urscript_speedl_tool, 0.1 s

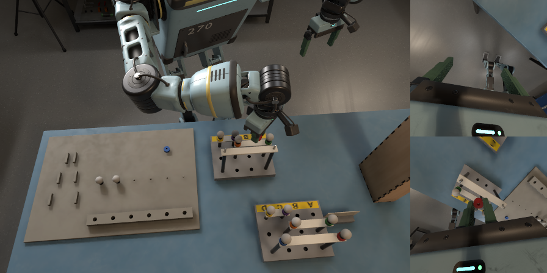R 151 687 431, -1 100 1, -65 0 -76, 21. L 396 694 802, 0 100 0, -90 0 -44, 110. Base. Camera 923, 0 85 53, 100 0 0

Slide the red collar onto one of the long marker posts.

speedl(in_tool([0.147, -0.096, 0.058, -0.01, 0.03, 0.00]), a=5) # right
rq_move(255) # right
speedl(in_tool([0.000, 0.000, 0.000, 0.00, 0.00, 0.00]), a=5) # left
rq_move(0) # left
set_base([0.000, 0.000, 0.00])
